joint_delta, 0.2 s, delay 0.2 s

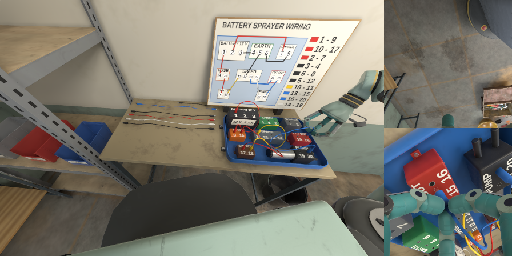R joints 72 82 -73 66 -115 128 10, 348 -582 85, -13 42 -90, -31 84 44, 6, tips 0 -13 131, 9 4 133, -9 4 133. L joints 168 79 -117 129 -121 165 -107, 220 382 326, 0 0 -100, 0 -100 0, 142, tips 0 82 147, 71 -41 147, -71 -41 147. Torso joints 350. Base. Head -10 50. Camera 99 -14 530, 63 -11 -77, -17 -99 0

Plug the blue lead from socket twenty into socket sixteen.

R489503503510512477516494t500504498i491496494m509496494 B500500500
